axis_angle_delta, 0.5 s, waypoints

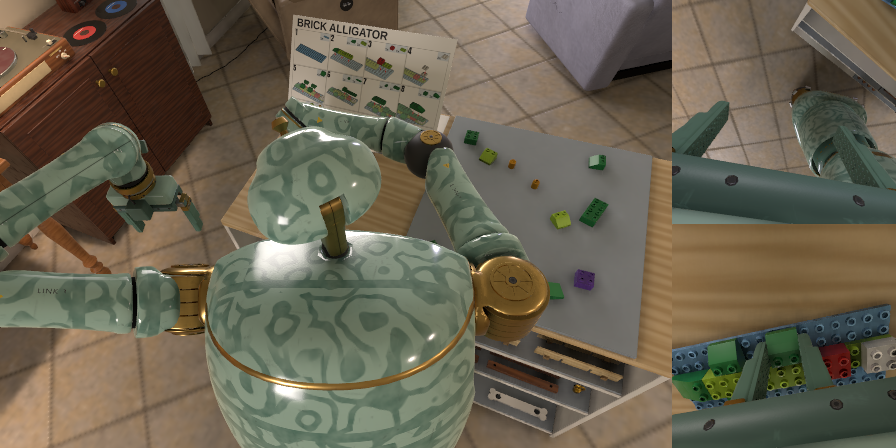R 572 113 31, 0 1 -100, -18 -98 -1, 30. L 335 354 196, 0 0 -100, 0 -100 0, 110. Base. Camera -122 -71 857, 56 12 -82, 5 -99 -11

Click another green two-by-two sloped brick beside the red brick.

right position: -0.1 0.0 -0.9; rotation: -0.11 0.90 0.42 0.1; gripper: 0.0
left position: 0.0 0.0 0.0
